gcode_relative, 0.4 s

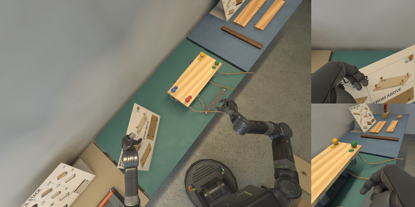R 539 -239 1113, 58 33 -74, 50 -87 0, 17, tips 15 24 125, 15 69 126, 7 44 74, -10 41 66, -22 39 60. L 595 314 1191, 15 -48 -86, -70 -67 25, 44, tips 15 -17 124, 23 -76 126, 6 -76 125, -10 -40 67, -22 -39 60. Base. Camera 380 152 2162, 34 -4 -94, -47 -87 -13

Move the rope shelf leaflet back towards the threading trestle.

T1 G91 G1 X-4.0 Y-0.3 Z1.8 A0.0 B-0.3 C0.0 S16.9
T2 G91 G1 X-4.2 Y-0.3 Z2.2 A0.0 B-0.3 C0.0 S43.7
M100 (base) 33.9 0.2 2.3
